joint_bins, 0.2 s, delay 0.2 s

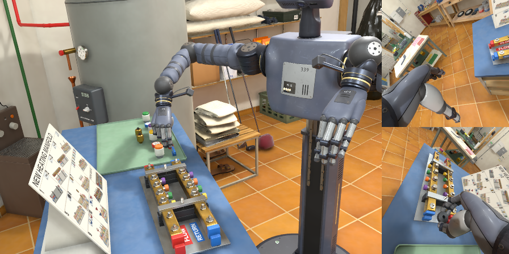R joints 66 92 -79 119 96 -41 -18, 434 -351 120, 2 2 -100, 77 64 3, 21, tips 15 28 124, 24 65 125, 6 64 125, -11 43 56, -22 42 51. L joints 82 68 -56 119 72 -90 46, 500 300 307, 0 0 -100, -100 0 0, 96, tips 15 12 123, 21 -106 124, 4 -106 125, -13 -107 122, -28 -104 102. Torso joints 738. Base. Camera 1231 609 682, -64 -67 -38, -70 71 -8

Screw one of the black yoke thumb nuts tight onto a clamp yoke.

144 95 120 107 138 113 109 18 128 128 128 128 128 128 128 128 128 128 128 128 128 128 128 128 128 128 128 128 128 128 255 128 128 128 128 128 128 128 128 128 128 128 128 128 128 128 128 128 128 128
